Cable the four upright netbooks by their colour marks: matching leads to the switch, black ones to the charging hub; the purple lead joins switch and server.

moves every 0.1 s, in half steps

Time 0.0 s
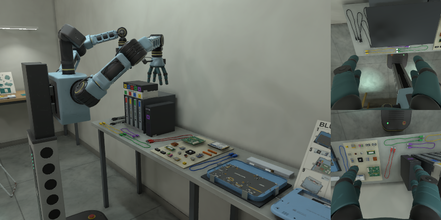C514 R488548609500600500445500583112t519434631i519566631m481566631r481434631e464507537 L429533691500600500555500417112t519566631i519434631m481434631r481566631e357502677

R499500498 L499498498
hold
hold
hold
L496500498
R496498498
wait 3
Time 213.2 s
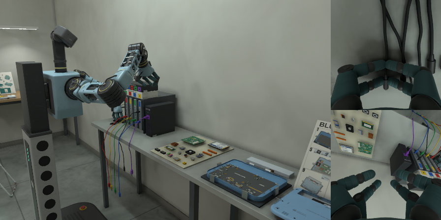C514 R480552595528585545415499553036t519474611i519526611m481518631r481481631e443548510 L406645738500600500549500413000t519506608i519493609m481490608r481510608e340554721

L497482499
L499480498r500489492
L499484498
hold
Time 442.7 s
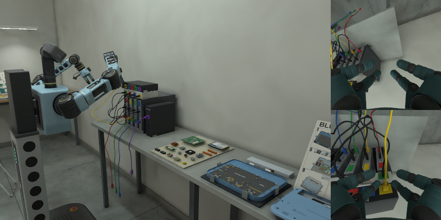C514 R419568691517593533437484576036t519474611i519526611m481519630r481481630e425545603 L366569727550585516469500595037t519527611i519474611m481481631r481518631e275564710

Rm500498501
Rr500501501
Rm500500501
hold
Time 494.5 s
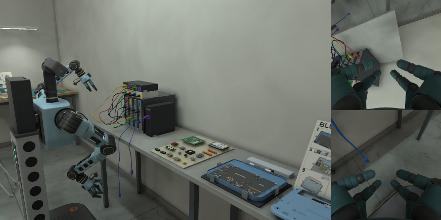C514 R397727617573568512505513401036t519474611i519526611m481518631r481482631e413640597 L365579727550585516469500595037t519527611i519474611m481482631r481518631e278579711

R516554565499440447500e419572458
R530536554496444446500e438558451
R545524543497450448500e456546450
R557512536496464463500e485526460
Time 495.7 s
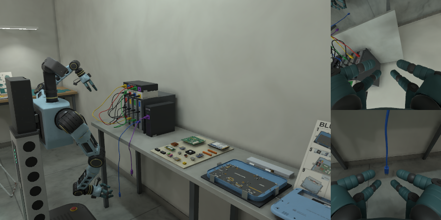C514 R408735632582538544547500412036t519474611i519526611m481518631r481482631e402652586 L365579727550585516469500595037t519527611i519474611m481482631r481518631e278579711

hold
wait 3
R502500499 L502498496
R503500498 L504496495
hold
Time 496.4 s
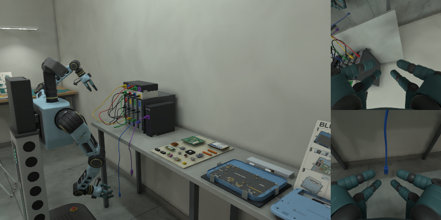C514 R408735632582538544547500412036t519474611i519526611m481518631r481482631e402652586 L366579727550585516469500595037t519527611i519474611m481482631r481518631e278578711

hold
hold
hold
R520500509502500496500
R539500519503502493500e500504493
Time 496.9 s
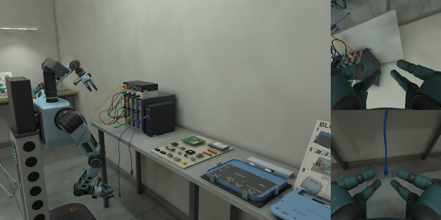C514 R410735633582536544547500412036t519474611i519526611m481518631r481482631e402652586 L366579727550585516469500595037t519527611i519474611m481482631r481518631e278578711

R549498524503502493500e506504487
R547498523e511504484
R543496521e512502486
R539496519e512502486
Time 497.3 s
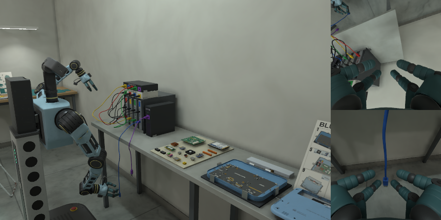C514 R418734637583534543546500411036t519474611i519526611m481518631r481482631e403652584 L366579727550585516469500595037t519527611i519474611m481482631r481518631e278578711

R526498512
hold
hold
R500498500
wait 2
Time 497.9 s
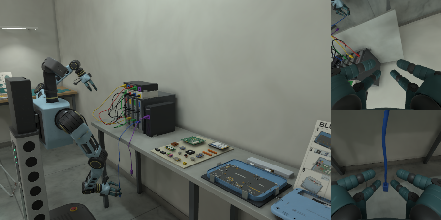C514 R421734638583534544546500411036t519474611i519526611m481518631r481482631e404652583 L366579727550585516469500595037t519527611i519474611m481482631r481518631e278578711

hold
Rm500484496r500517496
Rm500480492r500521492
Rm500480491r500520491
Rm500481489r500519489
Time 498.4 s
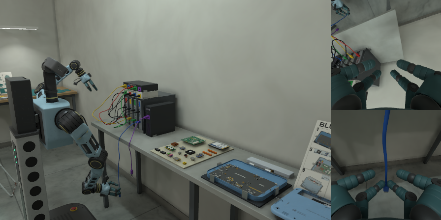C514 R421734638583534544546500411036t519474611i519526611m481509629r481491629e404652583 L366579727550585516469500595037t519527611i519474611m481482631r481518631e278578711

Rm500481489r500519489
hold
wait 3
R480490486e505504485
R461476477501500502500e511508468
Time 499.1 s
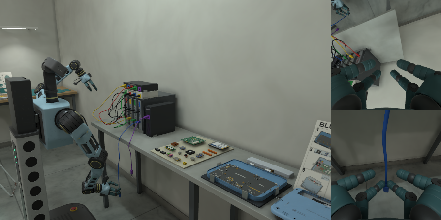C514 R420734638583534544547500411036t519474611i519526611m481509629r481492629e404652582 L366579727550585516469500595037t519527611i519474611m481482631r481518631e278578711

R447456474505506513500e532504455
R450432479514514527500e552492455
R462396495518524543500
R474366511521530550500
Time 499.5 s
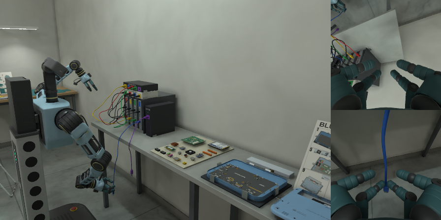C514 R411724634581543540540510409036t519474611i519526611m481509629r481492629e412652575 L366579727550585516469500595037t519527611i519474611m481482631r481518631e278578711

R482344525520532553500
R484336531518534550500
R483334534516534546500
R482340532514534543500
